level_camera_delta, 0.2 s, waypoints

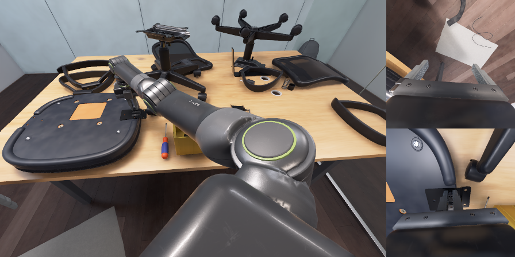R -288 491 611, 0 100 0, 98 0 20, 10. L -597 520 118, 0 100 0, -65 0 -76, 110. Camera 587, 0 72 69, 100 0 0

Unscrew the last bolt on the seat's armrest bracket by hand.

R500500500500466500515 L500500500
